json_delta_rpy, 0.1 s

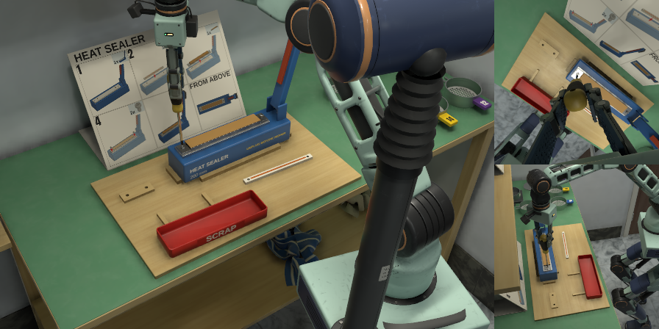R 562 276 1027, 0 0 -100, 93 -37 0, 31. Camera -561 508 1806, 70 -25 -66, -32 -95 2

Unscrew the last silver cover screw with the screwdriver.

{"arm": {"position": {"x": 0.6, "y": -0.2, "z": 0.5}, "rotation": {"roll": -0.4, "pitch": 0.0, "yaw": -12.8}, "grip": 0.00}}
